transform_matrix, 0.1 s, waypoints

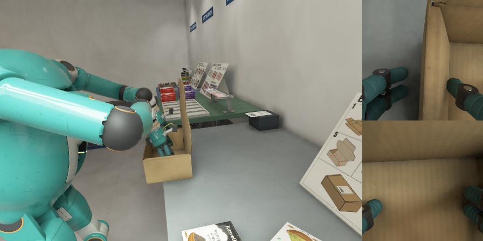R 449 -32 822, 38 -8 -92, -9 -99 4, 92, tips 0 -55 146, 12 54 146, -12 54 147. L 459 149 840, 39 -4 -92, -8 -100 1, 42, tips 0 35 145, 12 -24 147, -12 -24 147. Base. Camera 402 -735 1197, 12 95 -29, 98 -16 -9
right matrix: 0.920 -0.090 0.382 0.449 -0.067 -0.995 -0.075 -0.032 0.387 0.044 -0.921 0.822; gripper: 0.092; thumb: 0.000 -0.055 0.146; index: 0.012 0.054 0.146; middle: -0.012 0.054 0.147
left matrix: 0.917 -0.075 0.392 0.459 -0.065 -0.997 -0.040 0.149 0.393 0.011 -0.919 0.840; gripper: 0.042; thumb: 0.000 0.035 0.145; index: 0.012 -0.024 0.147; middle: -0.012 -0.024 0.147
base: 0.000 0.000 0.000

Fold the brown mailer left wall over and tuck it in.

right matrix: 0.925 -0.077 0.371 0.449 -0.055 -0.996 -0.070 -0.034 0.375 0.045 -0.926 0.811; gripper: 0.095; thumb: 0.000 -0.059 0.145; index: 0.012 0.054 0.147; middle: -0.012 0.052 0.148
left matrix: 0.919 -0.075 0.386 0.460 -0.066 -0.997 -0.036 0.149 0.388 0.007 -0.922 0.839; gripper: 0.036; thumb: 0.000 0.035 0.146; index: 0.012 -0.018 0.147; middle: -0.012 -0.018 0.147
